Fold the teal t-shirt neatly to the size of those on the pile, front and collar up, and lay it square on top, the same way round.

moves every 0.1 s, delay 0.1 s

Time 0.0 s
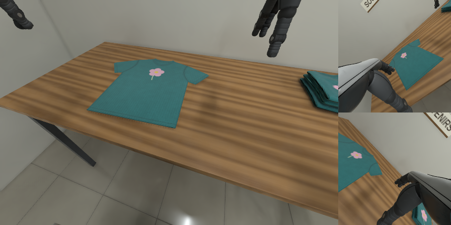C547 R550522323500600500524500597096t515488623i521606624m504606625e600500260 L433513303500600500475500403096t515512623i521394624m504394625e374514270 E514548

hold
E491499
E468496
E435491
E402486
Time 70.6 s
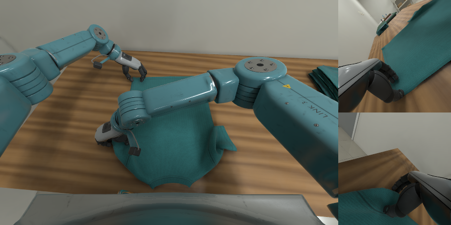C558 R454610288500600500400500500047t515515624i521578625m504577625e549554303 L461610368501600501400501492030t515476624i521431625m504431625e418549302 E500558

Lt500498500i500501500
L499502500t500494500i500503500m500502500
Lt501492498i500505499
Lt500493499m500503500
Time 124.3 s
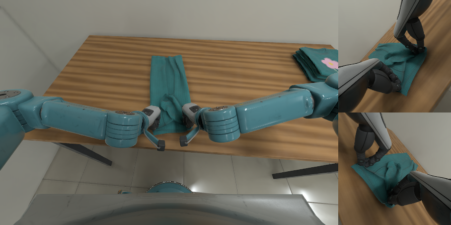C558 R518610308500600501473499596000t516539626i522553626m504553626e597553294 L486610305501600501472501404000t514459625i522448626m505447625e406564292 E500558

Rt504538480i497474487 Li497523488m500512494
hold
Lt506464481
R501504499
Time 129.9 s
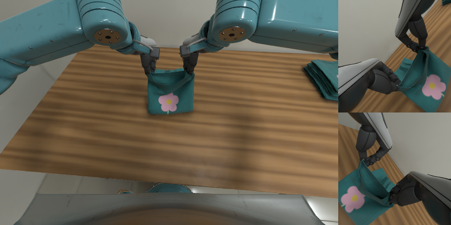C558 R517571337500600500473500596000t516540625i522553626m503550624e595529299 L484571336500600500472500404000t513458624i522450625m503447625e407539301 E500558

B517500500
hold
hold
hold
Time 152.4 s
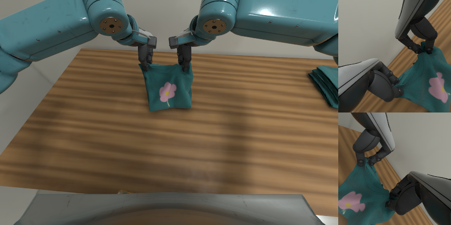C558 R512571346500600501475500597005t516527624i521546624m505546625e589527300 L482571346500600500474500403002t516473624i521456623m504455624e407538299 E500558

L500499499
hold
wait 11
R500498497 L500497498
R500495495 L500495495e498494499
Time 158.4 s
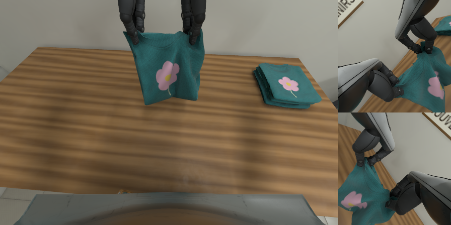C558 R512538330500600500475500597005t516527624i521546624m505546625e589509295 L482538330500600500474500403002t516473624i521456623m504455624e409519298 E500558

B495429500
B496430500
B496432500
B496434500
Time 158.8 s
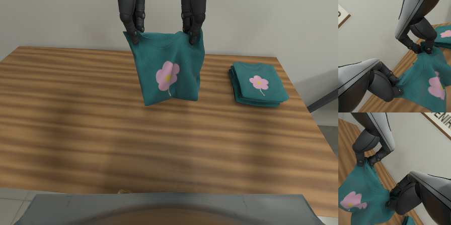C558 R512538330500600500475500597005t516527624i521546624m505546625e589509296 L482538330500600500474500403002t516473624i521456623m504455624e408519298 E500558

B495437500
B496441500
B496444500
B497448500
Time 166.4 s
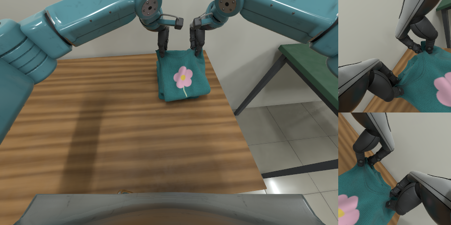C558 R525573370500600500469500595005t515527624i521546624m505546625e589532300 L495573368500600500480500402002t517472624i521456624m504456624e428536306 E500558

R497508508500501500500 L496507509
R497509509 L496508509500501500500
R497509509500501500500 L497509509
R498509509 L497509510500501500500
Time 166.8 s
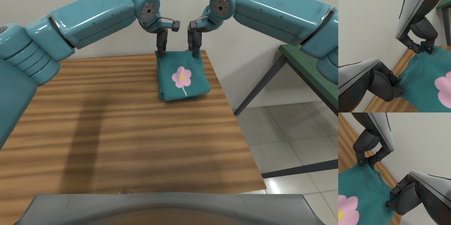C558 R524576373500600500470500595005t515527624i521546624m505546625e586533302 L493576372500600500479500402002t517472624i521456624m504456624e428538306 E500558

R498509509500501500500 L498509510
R499510509 L498509509
R499510508 L498509509501501500500
R498509508 L498510509
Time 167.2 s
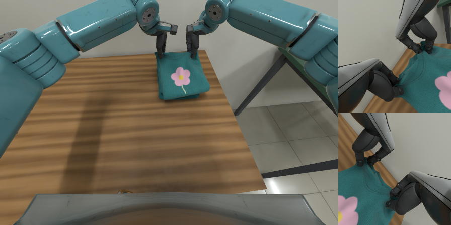C558 R523580377500600500471500596005t515527624i521546624m505546625e583536303 L492580376500600500477500403002t517472624i521456624m504456624e430540306 E500558

R499509508 L498510509
R499510508500501500500 L498510508
R499510507 L499509508
R499508507 L499509507
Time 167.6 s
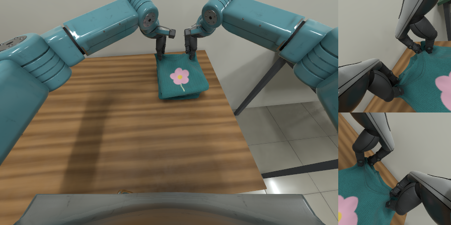C558 R523585380500600500472500596005t515527624i521546624m505546625e579538304 L492584380500600500477500403002t517472624i521456624m504456624e432542306 E500558

R500506505 L499507505
R500504503 L499504504
R500502502 L500502502
hold
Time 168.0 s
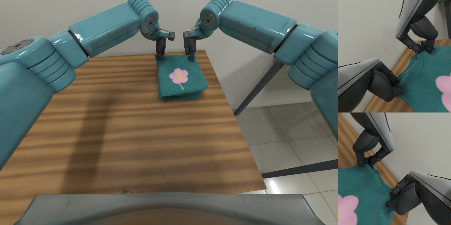C558 R522586382500600500472500596005t515527624i521546624m505546625e578539304 L492587381500600500477500403002t517472624i521456624m504456624e434543306 E500558

hold
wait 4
R500501501 L499501501499501500500
R500502502 L499502503
R500503504499501500500 L500503505
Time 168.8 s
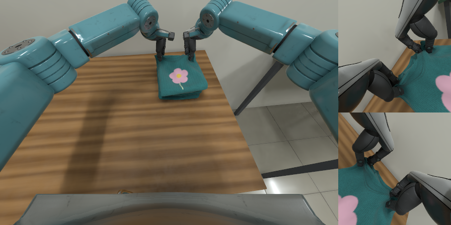C558 R522587383500600500472500596005t515527624i521546624m505546625e577539304 L491587382500600499476499403002t517472624i521456624m504456624e434543306 E500558

R500504505 L500503506499500500500
R500505506498500500500 L501504506499501500500
R501505506 L500505506499501500500
R500505505499501500500 L500506505498501500500
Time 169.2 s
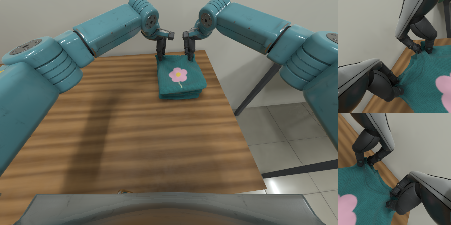C558 R522589385500600497472502596005t515527624i521546624m505546625e574540305 L492589384500600498476498403002t517472624i521456624m504456624e438543306 E500558

R500505504499501500500 L500505505
R501506504498501500500 L500505505499500500500
R500506504 L500506505498500500500
R500506504498500500500 L500506505498501500500
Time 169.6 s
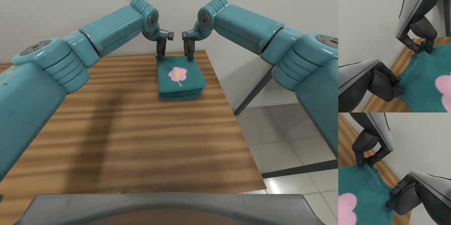C558 R522591387500600495474505596005t515527624i521546624m505546625e570541305 L492591386500600495475495403002t517472624i521456624m504456624e443543306 E500558

R500506504 L500506505499501500500
R500506503499500500500 L500505503499500500500
R501504502t504536486 L500504502
hold
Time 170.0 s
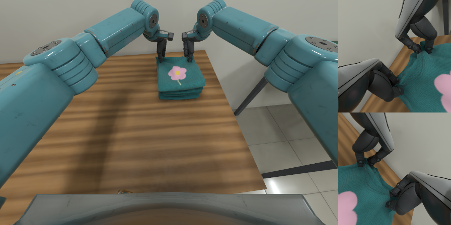C558 R523593388499600493474506596005t515527624i521546624m505546625e567542306 L492593388500600493475493404002t517473624i521456624m504456624e447543306 E500558

R500502501500501499500
hold
hold
Rt504535487m501489493 Lt502465486i497519489
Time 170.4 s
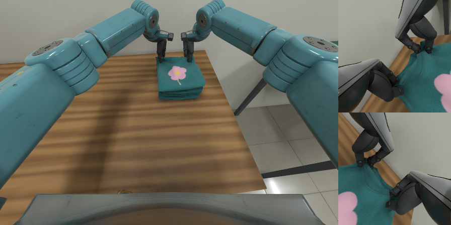C558 R522593388500600493475506596004t515527624i521546624m505546625e566542306 L492593388500600493475493404002t517473624i521456624m504456624e447543306 E500558

R501501501501500500500t502525492i498491495m500499497 L500500502501500500500t501475492i499507496m500499498
R500501502t501504499i500515502m500514500 Lt499497499i500484503m500482502
R500501502502500500500t500487501i500531502m500533502 L499500502502500500500t498513501i501467502m500469503
R500500502t500483501i501531500m500528501 L500499502t498519500i501464501m501469500
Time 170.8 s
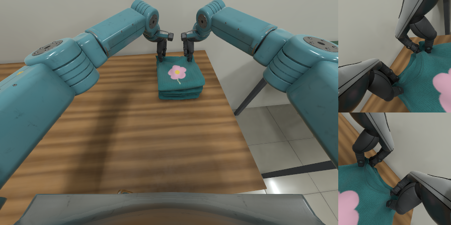C558 R522593388500600495475505597018t515527624i521560626m504560626e567542306 L492593388500600495475495403016t516471624i522442626m504440626e446543306 E500558

R500499501t500482500i501526497m500518499 L500499502501500500500t498520500i499477499
R500497501501500500500t500488499i500510498m500508498 L500498501502500500500t499514499
R500497501502500500500t500496499i500502500m500503499 L500498501t500503500i499500500m500498500
R500498501502500500500t500501500i500497501 L500498501501500500500t501498500i500501500
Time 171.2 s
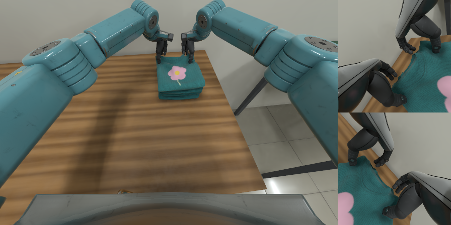C558 R523592389500600497475503597057t515510624i521583624m504580625e568541306 L491593389500600497475497403057t514491624i521419625m505419625e445543306 E500558

R499499501t500504501 L501498501501501500500t501495500
R500498501502500500500 L500498501502501500500
R499497501 L499498501502500500500
R500498501502500500500 L500498501
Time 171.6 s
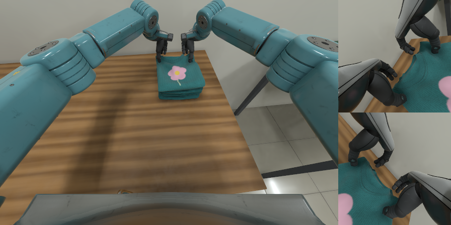C558 R522592389500600499475501597052t515513625i521580625m504580625e569541305 L491592389500600499474499403052t515487624i521420625m504420625e444543306 E500558

R500498501 L500497501501500500500
R501498501501500500500 L500497501502500500500
R500496501502500500500e503495500 L500497501502500500500
R500496501 L500496500502500500500
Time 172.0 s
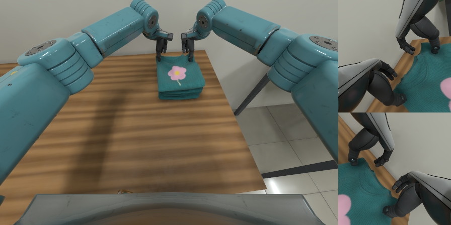C558 R522590390500600502474498597052t515513625i521580625m504580625e570541305 L492591390500600502474501403052t515487624i521420625m504420625e443543306 E500558

R500495500502500500500 L500495500502500500500
R499494500502500500500 L499494500502500500500
R500493500502500500500 L500493500502500500500
R500492500502500500500 L500492500502500500500e493494501
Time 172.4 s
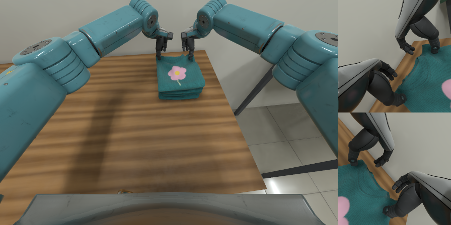C558 R522588390500600505474496597052t515513625i521580625m504580625e571539305 L492588390500600505474504404052t515487624i521420625m504420625e441543306 E500558

R500491500503500500500 L500492500502500500500
R500491500 L500491501503500500500
R500490500502500500500 L500489500
R500489500503500500500 L500489499502500500500
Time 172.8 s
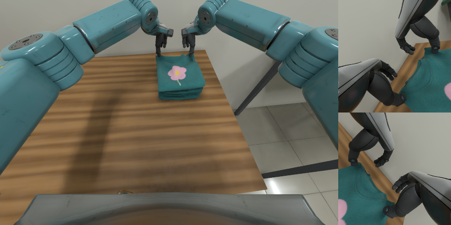C558 R522583390500600508474492596052t515513625i521580625m504580625e573537305 L492583390500600508474508404052t515487624i521420625m504420625e439540307 E500558

R500489500 L499489500502500500500
R500493500501500500500 L500493500
hold
L501500500
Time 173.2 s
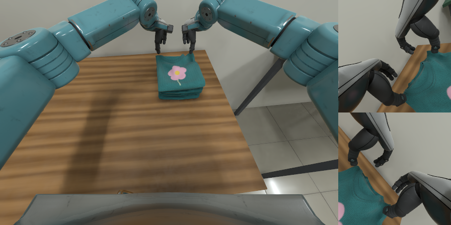C558 R522580390500599511474490596052t515513625i521580625m504580625e574536305 L491581390500599510474510404052t515487624i521420625m504420625e437539307 E500558

hold
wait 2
R501500495t500505499i500495500m500495500 L500500496501500500500t500494500i500506500m500506500
R501500491501500500500t500510499i500489500m500489500 L499500491t500489500i500511500m500511500
R501500489t500511500i500488500m500488500 L499501489t500489500i500512500m500512500
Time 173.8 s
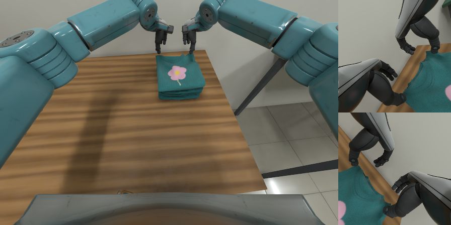C558 R523580388500599511474489596043t515518624i521575625m504576625e577536304 L491580388500599511474510404042t515482624i521425625m504425625e435539307 E500558

R501501490t500510500i500489500m500488500 L499501489501500500500t500490500i500512500m500512500
R502501491501500500500t500509500i500490500m500490500e511497497 L499501490t500491500i500505500m500505500
R502501492t500508500i500496500m500495500 L499501491501500500500t500492500i500505500m500505500
R501500493t500503500i500496500m500496500 L500501492t500499499i500503499m500502499
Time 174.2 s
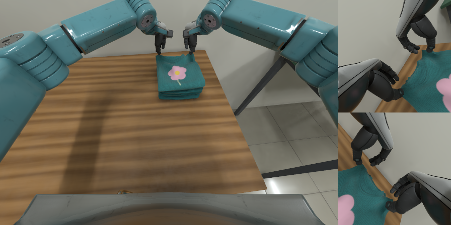C558 R523581385500599513475488596019t515529624i521563625m504563625e581536303 L491581384500599513474512404020t515471624i521435625m504435625e430540306 E500558

R500501494501499500500t500503500 L500501494t501490497i499511497m500507498
R501502496t500502499i500497499 L499501495501500500500t500498500i500502500m500502500
R501502497t501508498i500494499m500497499 L499502496t500493499i500504499m500502500
R500502498t500501500i500499500m500499500 L500503497t499505502i500497502m500499501
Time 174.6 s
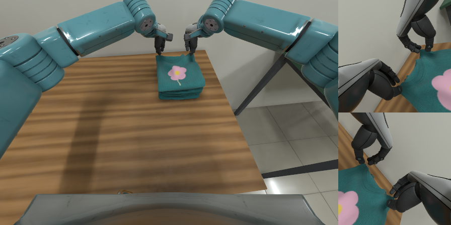C558 R523581383500599514474487596012t516533624i521560625m504561625e583536303 L491581382500599514474513404010t516466623i521441624m504439625e428541306 E500558

R500504499t500505499i500498499m500498499 L500504498t500501500i500500501m500501500
R500506499t499497501i500503500m500502500 L500506498t501491497i500506498m500504498
R500507499i500502501 L499508499t500500501i500499500m500499500
R500508499m500502501 L499509499m500498501
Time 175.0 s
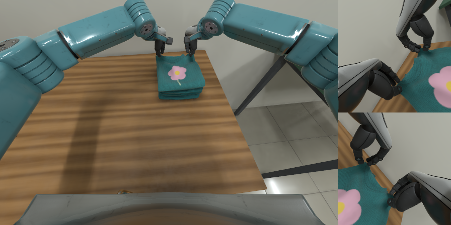C558 R523583382500599514474487596012t515534624i521560625m504561625e584537302 L491584381500599514474513404004t516462622i521444624m504441624e427543305 E500558

R500509500 L499509499
R500508500 L500509499
R500507500 L500508500
R500506502 L500506502
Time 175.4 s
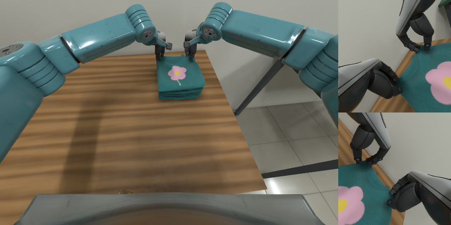C558 R523587382500599514474487596014t515532624i521561626m504562626e584539302 L491588381500599514474513404013t515467625i521439625m504439625e427545305 E500558

R500506505 L500505504
R500505508 L499505506
R500505511 L499505508
R500504512 L499504509
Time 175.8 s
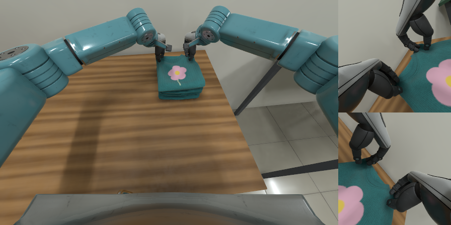C558 R524589385500599513474487596014t515532624i521561626m504561625e581541303 L490590383500599514474513404013t515467625i521439625m504439625e428546305 E500558

R499504511 L500503509
R500503510 L499503509
R500503509 L500503508
R500503508 L500502507
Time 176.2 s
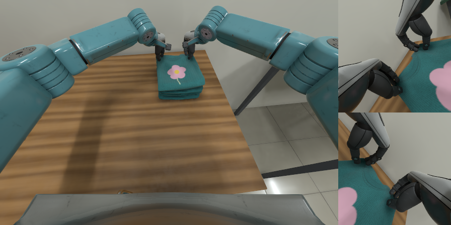C558 R523591390500599513474487596014t515532624i521561626m504561625e577542304 L490591387500599514474513404013t515467625i521439625m504439625e432546306 E500558

R499502507 L499502507
R500502506 L499502506
R500503505t500501500 L500503505
R500503504 L500503503
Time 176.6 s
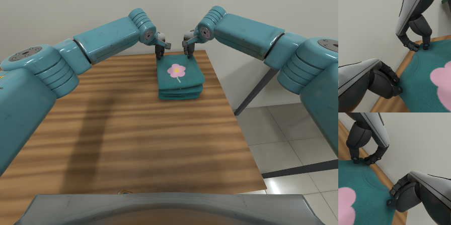C558 R523592392500599513474487596014t515532624i521561626m504561625e574542305 L490592390500599514474513404013t515467625i521439625m504439625e434546306 E500558

R500504503 L499504502
R500505502 L500505502
R500505501t501502500 L500505502
R500505501 Li500499500
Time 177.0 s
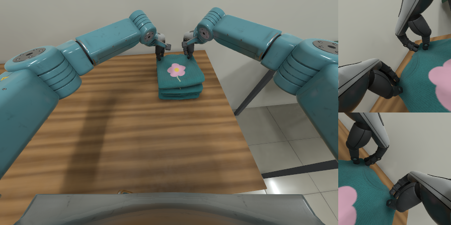C558 R523592393500599514474487596015t515531625i521561626m504561625e573543305 L490593390500599514474513404013t516467625i521439625m504439625e435547306 E500558

Rt501503500 Lt499500499
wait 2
R500502501
R500501501 L500500501e499496500
R500501501 L500499500t500499500i500501500m500501500
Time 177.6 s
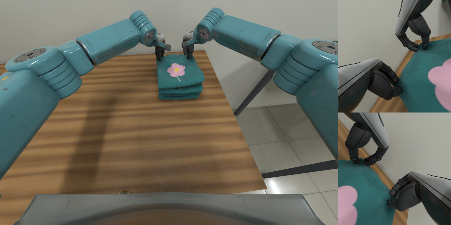C558 R523592393500599513474487596014t515532625i521561626m504561625e573543305 L490593390500599514474513404014t515468624i521439625m504439625e435546306 E500558

R501500500t501503499 Lt501495499i500504499m500502499
Lt501492498i500505498m500503498
R500501500 L500500499i500504499m500503499
R500501499 L500500498t500496499
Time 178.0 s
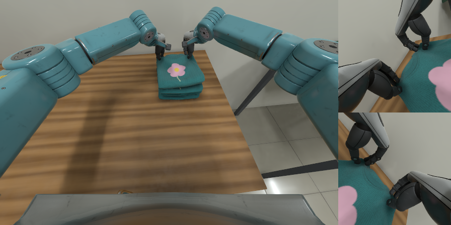C558 R523592393500599513474487596013t515533624i521561626m504561625e573543305 L490593390500599514474513404006t516463623i521443624m504441624e434546306 E500558

R501501497 L500500498t500499500
R501500496 L500500498t500501500i499500500
R501500496t500500499 L501500497t500502501i500499500
R500500496t500499500 L501500496t500503501
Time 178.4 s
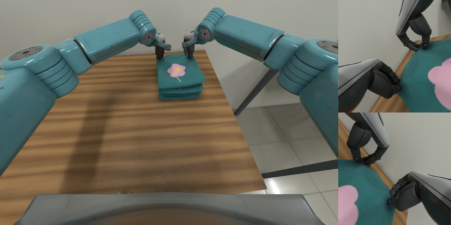C558 R523592391500599514474487596011t516535624i521561626m504561626e575543304 L490593389500599514474513404004t516461622i521443624m504442624e433546306 E500558

R501501495e506497499 L501501496m500499501
R501501494 L500501495t500503501i500499501
R501500494t500499501 L501501495
hold
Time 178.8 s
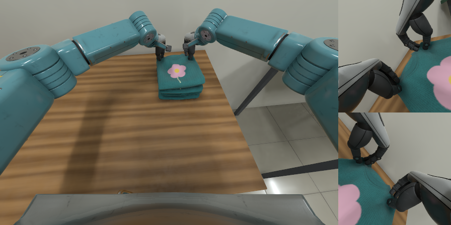C558 R524592389500599514474487596012t516534624i521561626m504562626e578542304 L490593387500599514474513404007t515464623i521442625m504441625e431546306 E500558

R500501499t500499500i500500499
Rt500499500
hold
Rt499498500i500501500m500499499 L500500500
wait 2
Rt500501500i500501500
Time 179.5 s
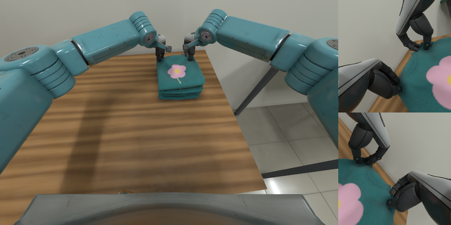C558 R524592388500599514474487596014t515532624i521562625m504561625e578542304 L490592387500599514474513404008t515465624i521441625m504441625e431546306 E500558

R500499500t501505499i500498500m500499500 L500499500
R500496500t501509498i500496499m500498500 L500496500
R500492501t501510497i500494498m500497499 L500493501
R500491501t501507498i500496499 L500491501
R500490501t500502500i500499500 L500491500
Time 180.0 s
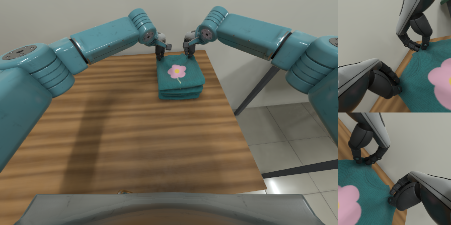C558 R524589389500599514474487596002t516541622i521558624m504558624e578541304 L490590387500599514474513404009t515465624i521441625m504441625e431545306 E500558

R500490500t500498501i500501501m500500501 L500490500t500502501i500498500m500498500
R500489500t499497501 L499489500
R500489499 L500488499
R501488498t499493502i500503501m500503501 L500488499t500501500
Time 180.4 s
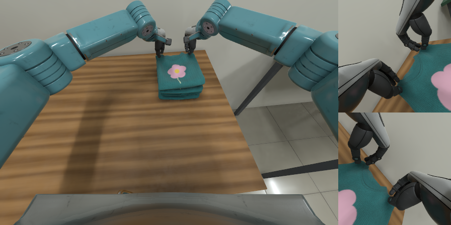C558 R524585388500599514474487596005t515539623i521559625m504559625e579539304 L490585387500599514474513404012t515467625i521440625m504439625e431543306 E500558

R502488498 L500487498
R502487497m500502500 L499486496
R502486496t500498500 L499485496
R502485495 L499485495
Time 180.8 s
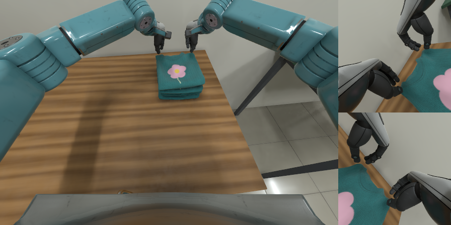C558 R525579387500599514474487596013t515533625i521561626m504561625e581536303 L490579385500599514474513404013t515468625i521439625m504439625e429540306 E500558

R503484495 L499484495e495489500
R502488495 L499487496
R501494497
R500499500 L500499500
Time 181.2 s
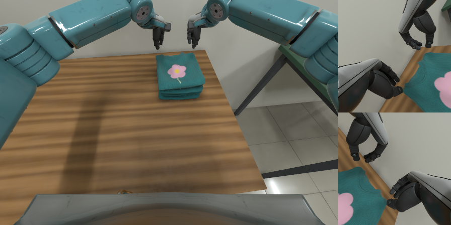C558 R525574385500599514474487596014t515532624i521561626m504561625e583534303 L490574384500599514474513404013t515468625i521439625m504439625e428537306 E500558

hold
hold
hold
R502494498t500497500i500503500m500503500e503494499 L498494497t500502500i500497500m500497500
R504488496t500492500i500508500m500509500e505490498 L495488494t500508500i500491500m500492500
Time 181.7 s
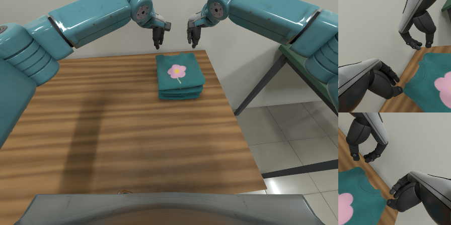C558 R525574385500599513474487596014t515532624i521561626m504561625e583533303 L489574383500599514474513404013t515468625i521439625m504439625e427537306 E500558

R507479493t500487500i500513500m500514500 L491480490t500513500i500486500m500486500
R509475491t500483500i500516500m500516500 L488475487t500517500i500483500m500484500
R512473489t500482500i500518500m500518500 L485473483t500518500i500482500m500482500
R513474486t500481500i500518500m500518500 L483474480t500519500i500482500m500482500
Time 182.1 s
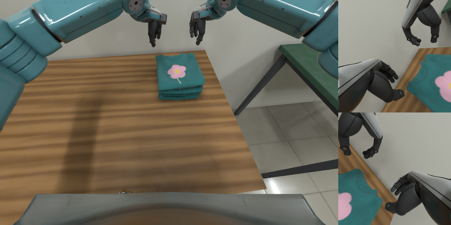C558 R529565382500599514474487596044t515518624i521576626m504577625e588528301 L485565379500599514474514404043t515482625i521423625m504424625e420533304 E500558

R516477483t500481500i500518500m500518500 L482477478t500519500i500482500m500482500
R517482482t501481499i500515500m500518500 L481481477t500518500i500486501m500482500
R519483481t501484498i500514498m500515500 L480484475t500516498i500486499m500484500
R520484479i500509498 L478485474i500491498
